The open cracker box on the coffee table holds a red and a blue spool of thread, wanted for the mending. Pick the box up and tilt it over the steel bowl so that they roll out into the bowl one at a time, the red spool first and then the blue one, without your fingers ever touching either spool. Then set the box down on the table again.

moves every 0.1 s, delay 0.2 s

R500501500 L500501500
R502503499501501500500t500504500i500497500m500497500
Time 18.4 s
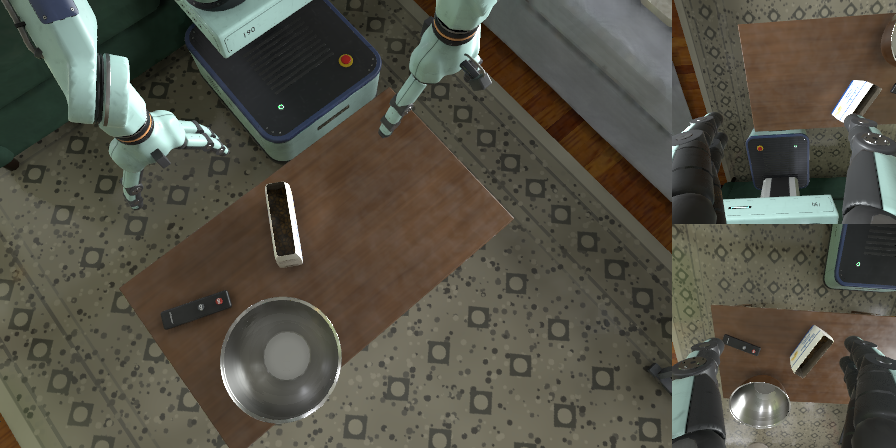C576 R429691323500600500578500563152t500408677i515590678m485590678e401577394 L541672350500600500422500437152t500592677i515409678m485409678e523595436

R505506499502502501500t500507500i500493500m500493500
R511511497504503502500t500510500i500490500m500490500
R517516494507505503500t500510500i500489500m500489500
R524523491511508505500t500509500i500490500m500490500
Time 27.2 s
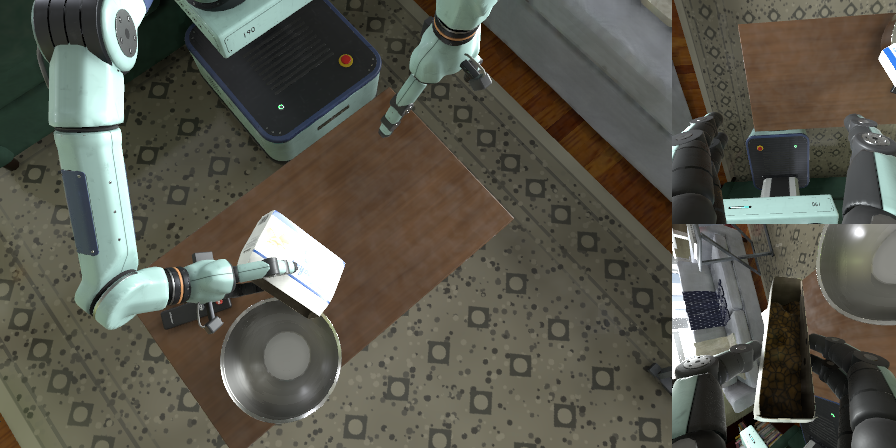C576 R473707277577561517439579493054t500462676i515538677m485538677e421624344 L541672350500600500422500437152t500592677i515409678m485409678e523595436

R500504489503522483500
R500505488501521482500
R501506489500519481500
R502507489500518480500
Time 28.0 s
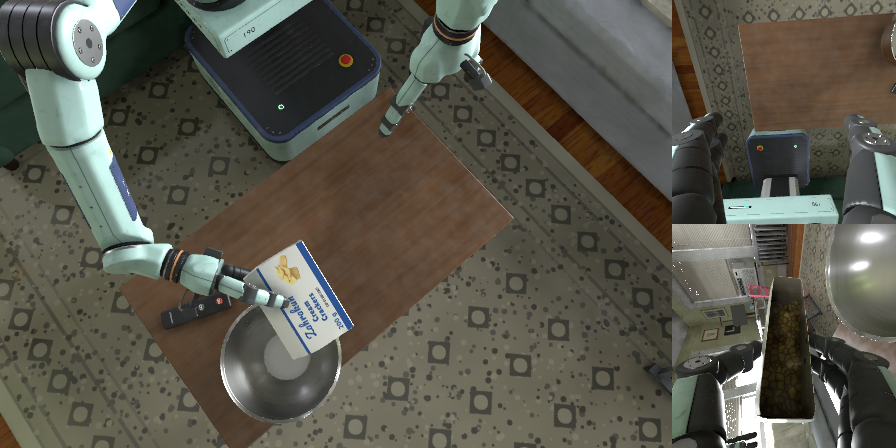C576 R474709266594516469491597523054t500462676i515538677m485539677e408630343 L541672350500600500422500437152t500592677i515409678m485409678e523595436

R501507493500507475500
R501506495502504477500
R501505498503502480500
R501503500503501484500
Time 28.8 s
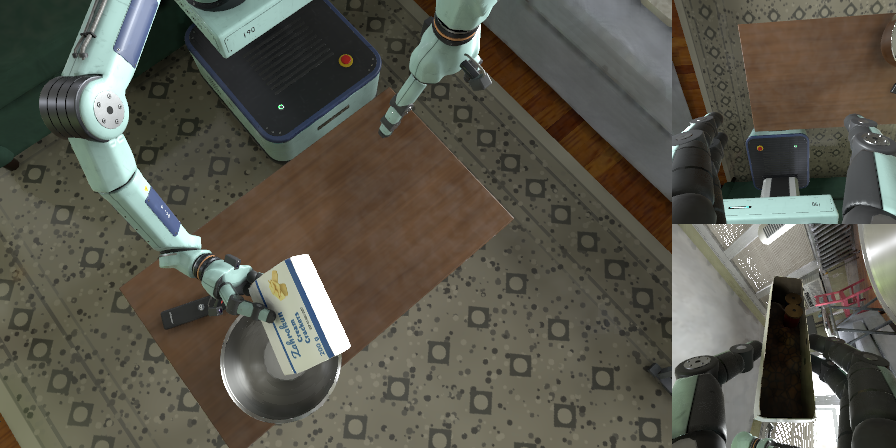C576 R475712261581465453550582526054t500462676i515538677m485539677e402663337 L541672349500600500422500437152t500592677i515409678m485409678e523595436

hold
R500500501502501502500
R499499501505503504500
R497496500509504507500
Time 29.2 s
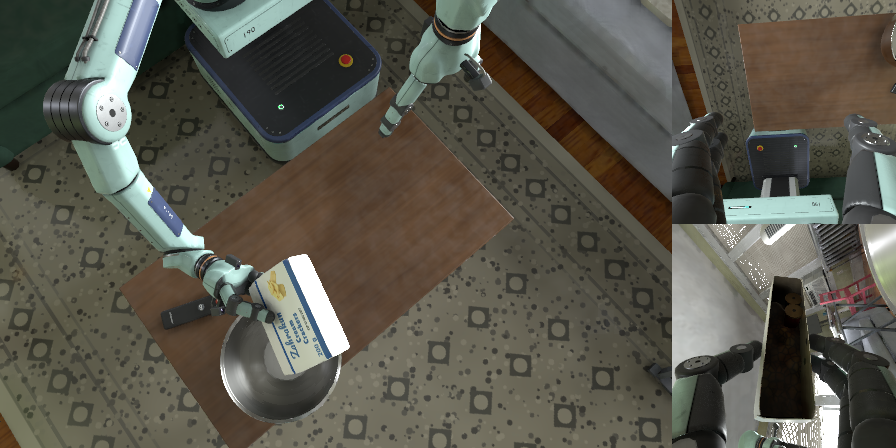C576 R474712261580464453552581527054t500462676i515538677m485539677e402662337 L541672349500600500422500437152t500592677i515409678m485409678e523595436

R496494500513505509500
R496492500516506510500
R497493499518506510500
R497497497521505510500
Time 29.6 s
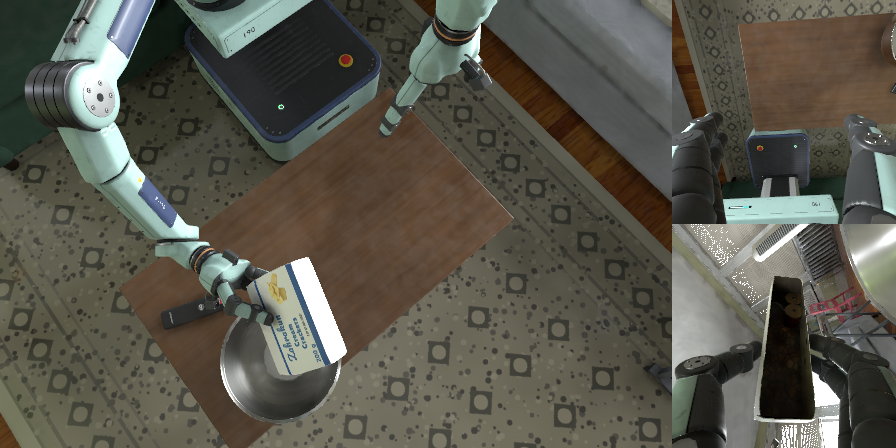C576 R473711261580477445546582534054t500462676i515538677m485539677e402651338 L541672349500600500422500437152t500592677i515409678m485409678e523595436

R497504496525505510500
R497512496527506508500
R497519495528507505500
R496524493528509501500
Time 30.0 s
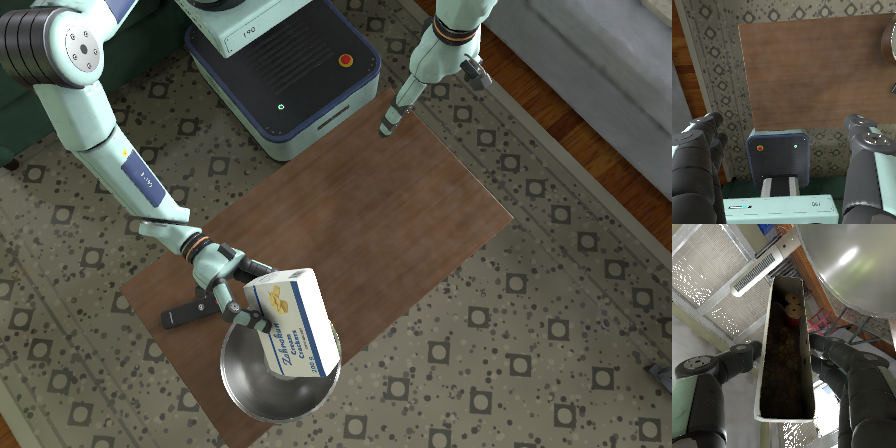C576 R472712260576512436538572558054t500462676i515538677m485539677e409626345 L541672350500600500422500437152t500592677i515409678m485409678e523595436

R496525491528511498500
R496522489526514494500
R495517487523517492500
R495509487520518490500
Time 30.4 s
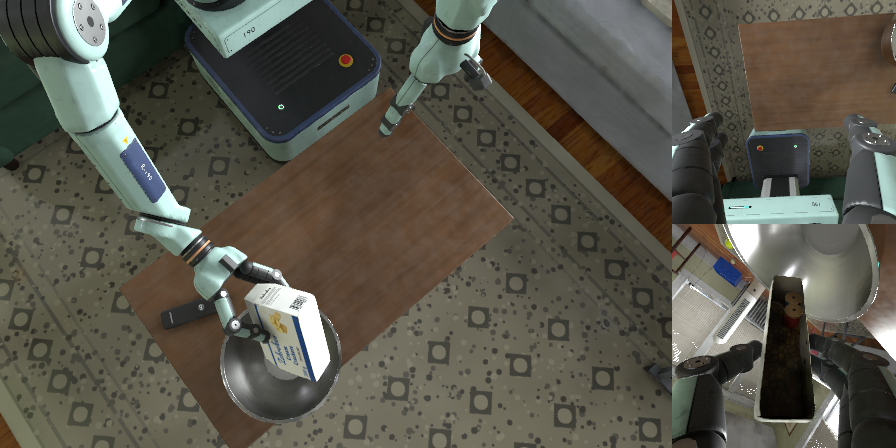C576 R470722256568538437547544576054t500462676i515538677m485539677e414622346 L541672349500600500422500437152t500592677i515409678m485409678e523595436

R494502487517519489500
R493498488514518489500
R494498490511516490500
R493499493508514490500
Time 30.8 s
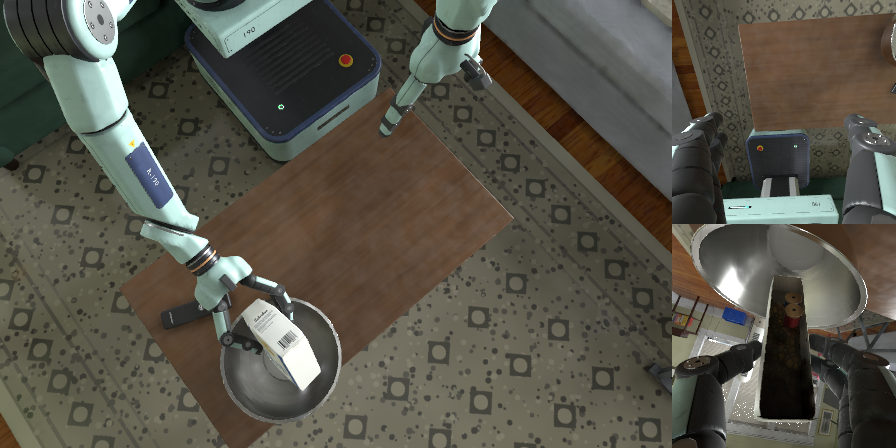C576 R467726251558546433568517571054t500462676i515538677m485538677e416622346 L541672349500600500422500437152t500592677i515409678m485409678e523595436

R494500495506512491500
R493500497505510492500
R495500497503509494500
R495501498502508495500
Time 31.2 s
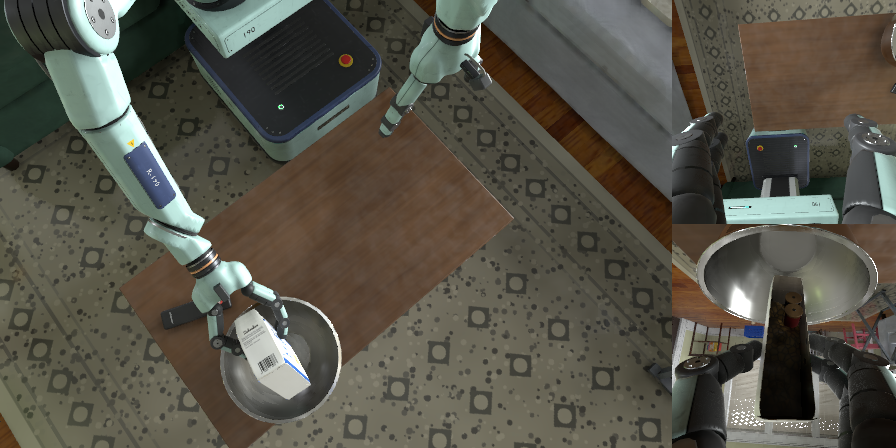C576 R464725248550548428583497556054t500462676i515538677m485538677e417621346 L541672350500600500422500437152t500592677i515409678m485409678e523595436

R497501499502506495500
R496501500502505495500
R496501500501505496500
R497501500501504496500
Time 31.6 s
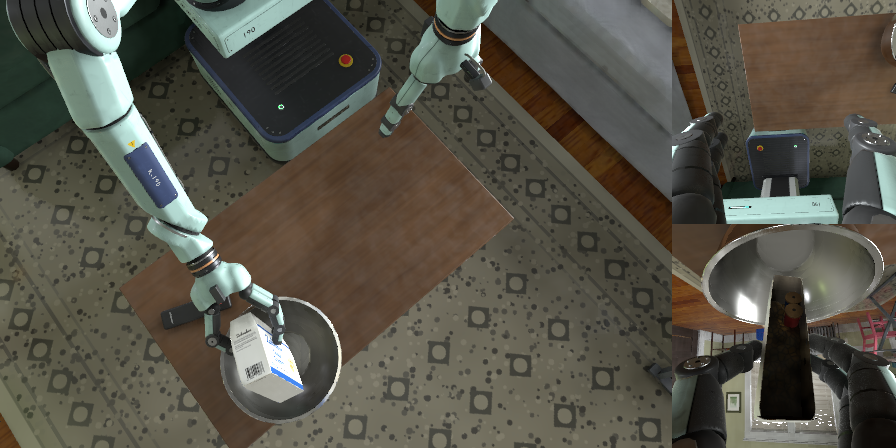C576 R462726247546547425588486545054t500462676i515538677m485538677e417620346 L541672349500600500422500437152t500592677i515409678m485409678e523595436

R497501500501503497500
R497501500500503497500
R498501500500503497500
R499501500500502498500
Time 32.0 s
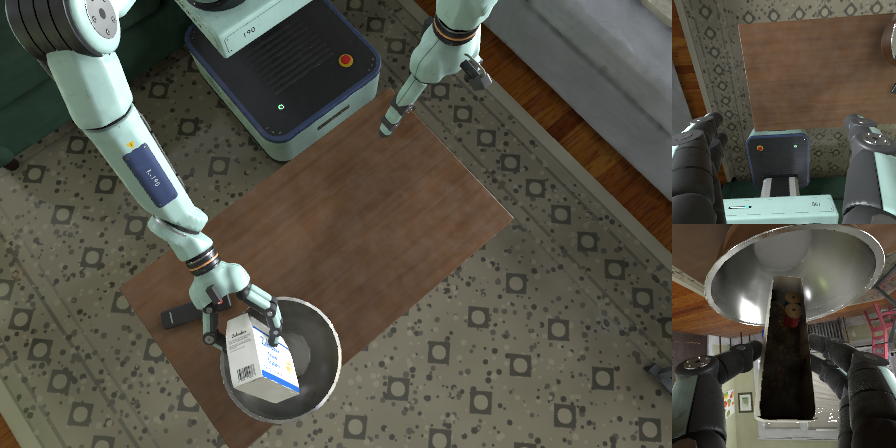C576 R461726247544547423590481540054t500462676i515538677m485538677e417620346 L541672349500600500422500437152t500592677i515409678m485409678e523595436

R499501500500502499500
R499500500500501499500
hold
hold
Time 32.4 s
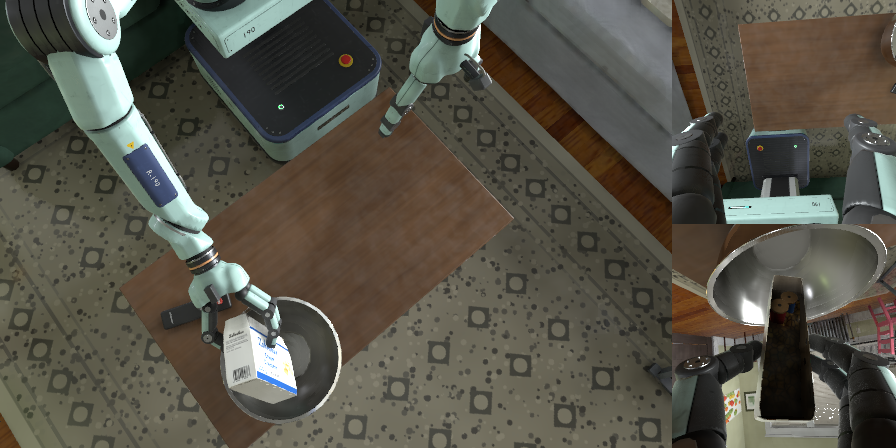C576 R460726247542546422591478536054t500462676i515538677m485538677e417621346 L541672350500600500422500437152t500592677i515409678m485409678e523595436

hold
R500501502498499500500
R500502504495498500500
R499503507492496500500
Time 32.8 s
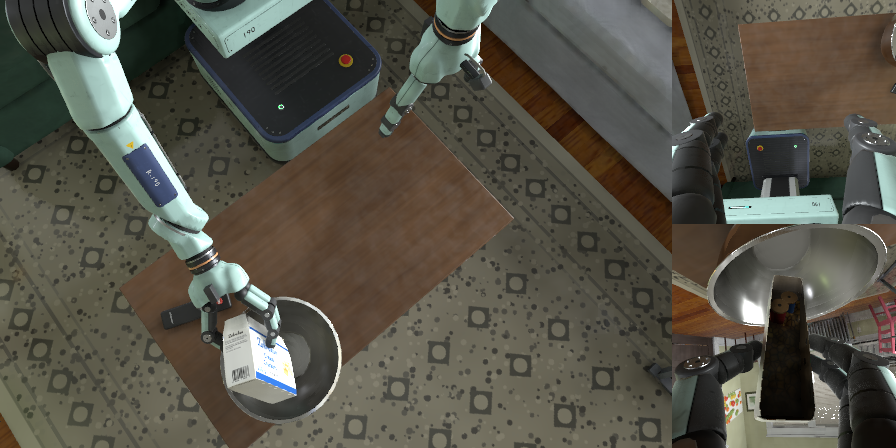C576 R460726246543546422590478537054t500462676i515538677m485538677e417621346 L541672349500600500422500437152t500592677i515409678m485409678e523595436

R498503510489495499500
R497503511486495498500
R498500511485495498500
R499496509486495498500
